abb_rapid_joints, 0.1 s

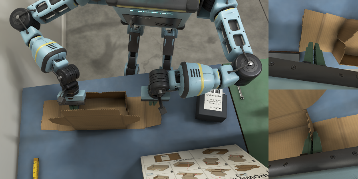R joints 91 64 -79 117 43 -59 56, 555 -292 42, 62 9 -78, 14 -99 0, 2. L joints 115 23 -87 103 87 -88 88, 471 44 102, 2 -7 -100, 14 -99 7, 5. Torso joints 387. Base. Camera 836 38 1098, -38 -7 -92, -13 99 -3
T_ROB_R: MoveAbsJ [91.4,63.9,-78.7,117.4,42.5,-58.6,55.7], vmax, fine, tool0;
T_ROB_R: g_MoveTo 2.2;
T_ROB_L: MoveAbsJ [114.8,23.0,-87.4,102.9,86.6,-87.7,87.9], vmax, fine, tool0;
T_ROB_L: g_MoveTo 4.6;
Set_torso [386.9];
Set_base [0.0,0.0,0.0];

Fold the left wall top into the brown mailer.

T_ROB_R: MoveAbsJ [90.6,62.5,-79.6,114.7,43.0,-57.5,54.9], vmax, fine, tool0;
T_ROB_R: g_MoveTo 0.0;
T_ROB_L: MoveAbsJ [114.5,24.7,-87.4,104.4,86.5,-87.7,87.9], vmax, fine, tool0;
T_ROB_L: g_MoveTo 0.4;
